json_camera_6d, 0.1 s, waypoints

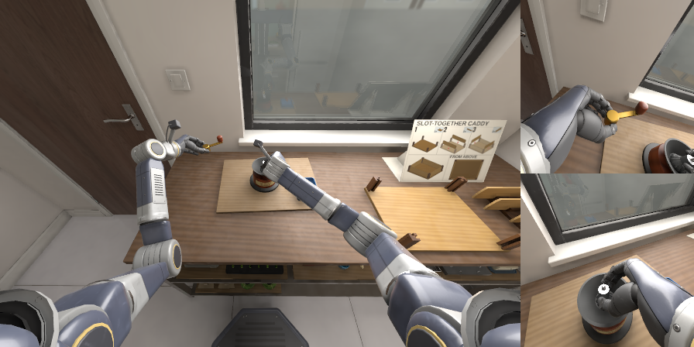R 24 -43 778, -45 22 87, 67 -56 49, 22, tips 15 28 124, 24 66 126, 7 65 125, -10 43 56, -22 42 51. L -231 -105 722, 68 19 71, 47 63 -61, 20, tips 16 -28 125, 21 -64 126, 5 -62 125, -12 -57 122, -28 -59 109. Base. Head 0 46. Camera 667, 0 -69 -72
{"right": {"position": [0.024, -0.043, 0.778], "rotation": [-0.589, -0.800, -0.110, 0.669, -0.560, 0.489], "gripper": 0.022, "thumb": [0.015, 0.028, 0.124], "index": [0.024, 0.066, 0.126], "middle": [0.007, 0.065, 0.125], "ring": [-0.010, 0.043, 0.056], "little": [-0.022, 0.042, 0.051]}, "left": {"position": [-0.231, -0.105, 0.722], "rotation": [0.568, -0.749, -0.342, 0.468, 0.635, -0.615], "gripper": 0.020, "thumb": [0.016, -0.028, 0.125], "index": [0.021, -0.064, 0.126], "middle": [0.005, -0.062, 0.125], "ring": [-0.012, -0.057, 0.122], "little": [-0.028, -0.059, 0.109]}, "base": [0.000, 0.000, 0.000], "head": [-0.001, 0.801]}

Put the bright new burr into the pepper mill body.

{"right": {"position": [0.025, -0.043, 0.778], "rotation": [-0.580, -0.806, -0.120, 0.670, -0.555, 0.493], "gripper": 0.042, "thumb": [0.015, 0.018, 0.124], "index": [0.024, 0.076, 0.125], "middle": [0.007, 0.076, 0.125], "ring": [-0.010, 0.042, 0.060], "little": [-0.021, 0.040, 0.056]}, "left": {"position": [-0.231, -0.105, 0.721], "rotation": [0.567, -0.749, -0.343, 0.468, 0.635, -0.615], "gripper": 0.006, "thumb": [0.018, -0.050, 0.118], "index": [0.020, -0.048, 0.120], "middle": [0.005, -0.056, 0.123], "ring": [-0.012, -0.058, 0.122], "little": [-0.027, -0.059, 0.109]}, "base": [0.000, 0.000, 0.000], "head": [-0.015, 0.799]}
